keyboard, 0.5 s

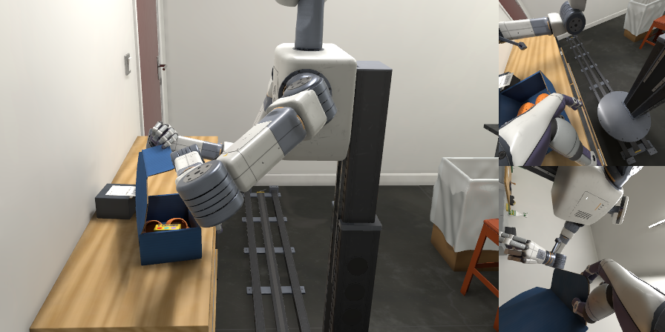R -262 469 1375, -23 9 -97, 69 -69 -22, 26, tips 16 30 123, 23 71 125, 6 70 124, -9 40 62, -21 39 56. L -74 617 1191, 32 92 -21, 8 -25 -97, 96, tips 15 12 123, 24 -105 125, 6 -106 125, -10 -40 66, -21 -39 60. Base. Camera 730, 1 35 94, 100 -1 0

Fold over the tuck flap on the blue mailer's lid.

R> a16 r13 w15 k8 q1 l16 z17 thumb 0 -12 1 index 1 10 0 middle 0 8 1 ring 0 1 4 little -1 0 4
